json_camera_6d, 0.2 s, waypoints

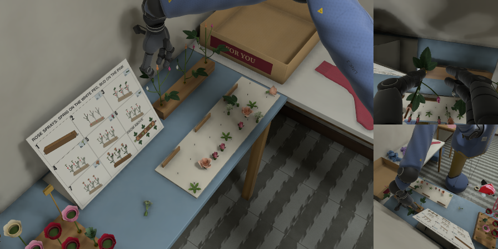R -107 -205 1437, -3 59 81, 55 -67 51, 45, tips 0 -35 177, 15 32 178, -15 32 178. Base. Camera 1183, 0 -62 -78
{"arm": {"position": [-0.107, -0.205, 1.437], "rotation": [-0.837, -0.458, 0.299, 0.546, -0.667, 0.506], "gripper": 0.045, "thumb": [0.000, -0.035, 0.177], "index": [0.015, 0.032, 0.178], "middle": [-0.015, 0.032, 0.178]}, "base": [0.000, 0.000, 0.000]}

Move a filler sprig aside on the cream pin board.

{"arm": {"position": [-0.106, -0.207, 1.434], "rotation": [-0.837, -0.458, 0.299, 0.546, -0.669, 0.505], "gripper": 0.044, "thumb": [0.000, -0.034, 0.176], "index": [0.015, 0.032, 0.178], "middle": [-0.015, 0.032, 0.178]}, "base": [0.000, 0.000, 0.000]}
